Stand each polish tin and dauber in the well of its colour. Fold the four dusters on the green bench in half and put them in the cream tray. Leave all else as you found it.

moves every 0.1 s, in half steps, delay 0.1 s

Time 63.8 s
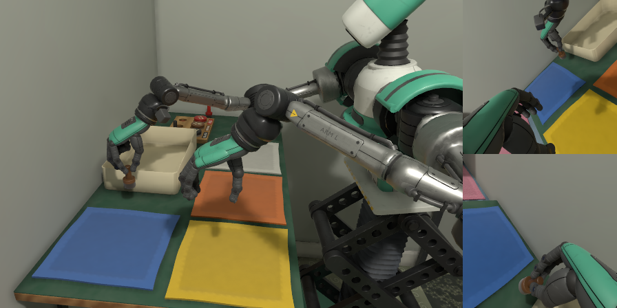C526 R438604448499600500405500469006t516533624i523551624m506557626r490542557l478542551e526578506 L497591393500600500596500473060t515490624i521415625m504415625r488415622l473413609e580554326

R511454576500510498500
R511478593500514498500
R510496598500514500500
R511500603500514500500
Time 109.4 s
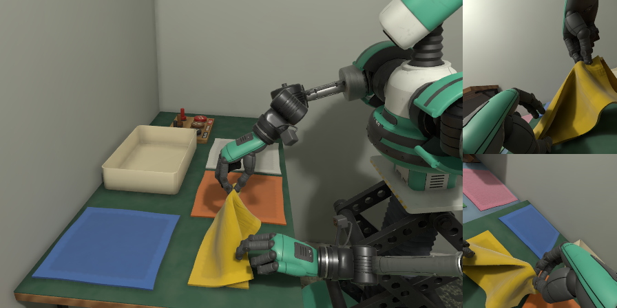C526 R508606423500600500400500491000t516543622i522559626m505558625r490543556l478542551e547578507 L516629390426561529567572518040t515481624i524426625m506426625r490460566l479461560e604563329

L482502499t500495500i500502500m500503499l500499499
L480500501504498501500t500498500m500502500l500499500
L480500501t500497500m500502500
L484502500t500501500m500499500
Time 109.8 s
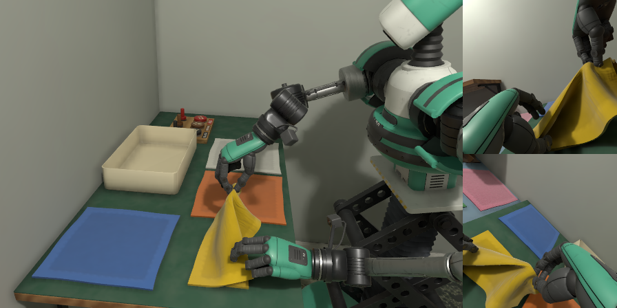C526 R508606423500600500400500491000t516543622i522559626m505558625r490543556l478542551e547578507 L512629390426559531567571525035t515478624i524428625m506428625r490460566l478461559e601564330

L488502500m500499500
L494500501
hold
Ll500501500
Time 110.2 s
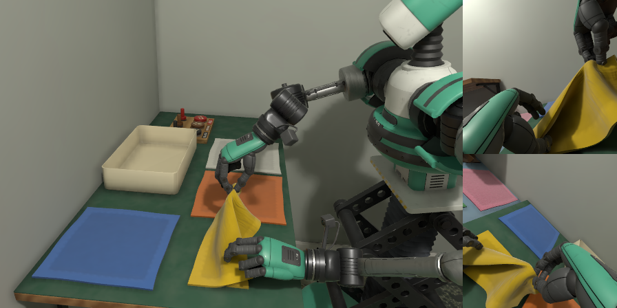C526 R508606423500600500400500491000t516543622i522559626m505558625r490543556l478542551e547578507 L510630390426559531567571525036t515479624i524428625m506427625r490460566l478461560e599564330

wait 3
Lt500496500i500504500m500505500
hold
Lt500496500i500505500m500505500
Lt500497500i500504500m500505500
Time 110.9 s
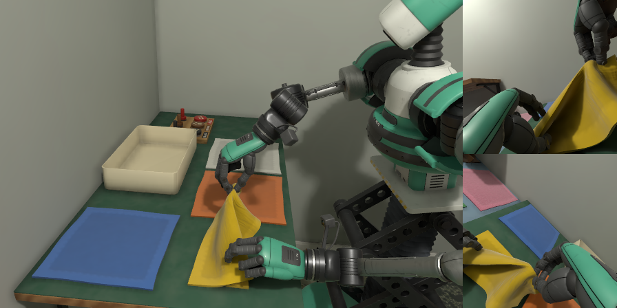C526 R508606423500600500400500491000t516543622i522559626m505558625r490543556l478542551e547578507 L510630390426559531566571525028t515475624i524432625m506432625r490460566l478461560e599564330

Lt500497500i500505500m500505500
Lt500497500i500505500m500505500
Lt500497500i500505500m500505500
Lt500496500i500505500m500505500
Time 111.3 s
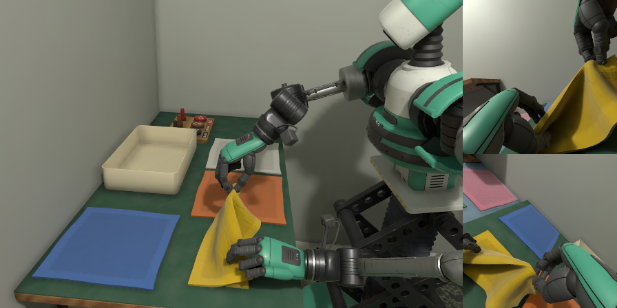C526 R508606423500600500400500491000t516543622i522559626m505558625r490543556l478542551e547578507 L510630390426559531566571525018t515472624i524438625m506438625r490460566l478461560e599564330

Lt500496500i500505500m500505500
Lt500496500i500505500m500505500
Lt500496500i500505500m500505500
Lt500496500i500505500m500505500
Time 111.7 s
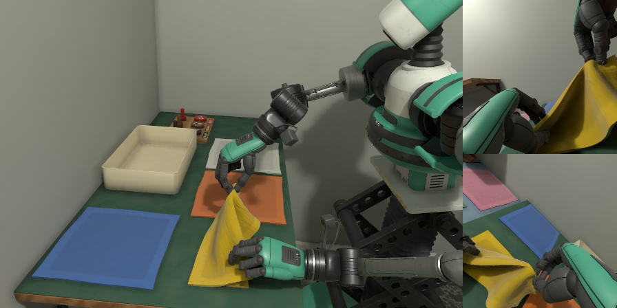C526 R508606423500600500400500491000t516543622i522559626m505558625r490543556l478542551e547578507 L510630390426559531566571525008t515467624i524444626m506445626r490460566l478461560e599564330

Lt500496500i500506500m500505500
Lt500495500i500506499m500506499
Lt500494500i499507498m500506499
Lt500497499i499503499m500502499
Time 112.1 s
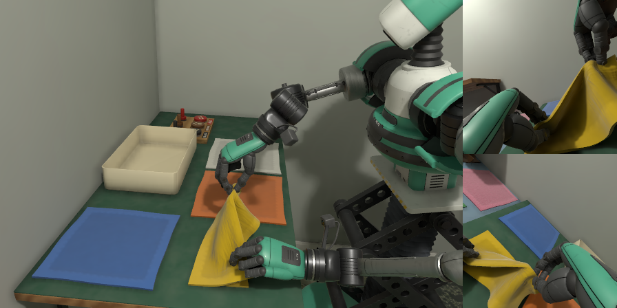C526 R508606423500600500400500491000t516543622i522559626m505558625r490543556l478542551e547578507 L510630390426559531566571525003t515466625i525449626m507448627r490460566l478461560e599564330

Lt501489497i498506498m499506497l501500499
Lt501482494i497509497m499509495r500500497l501500497
Lt502478492i497511495m499511494
Li497511496r500500497l501500497
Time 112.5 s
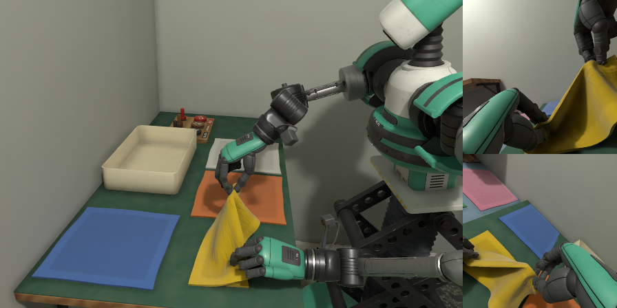C526 R508606423500600500400500491000t516543622i522559626m505558625r490543556l478542551e547578507 L510630390426559531566571525001t515466625i524450626m507449626r490460563l479461557e599564330

Lr500500497l501499497
Lr500500497
Lr500500497l500500498
Lr500500497l500500498
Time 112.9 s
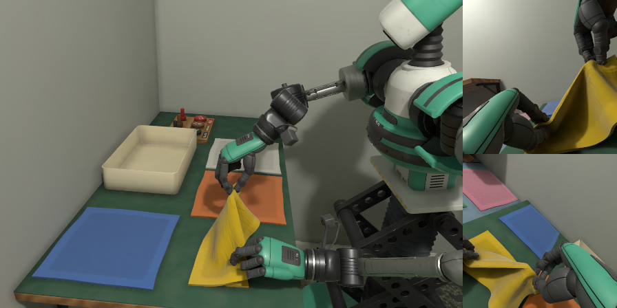C526 R508606423500600500400500491000t516543622i522559626m505558625r490543556l478542551e547578507 L510630390426559531566571525001t515466625i525451625m508449626r491460560l479460554e599564330

hold
Lr499499498l500499498
hold
Ll500499499
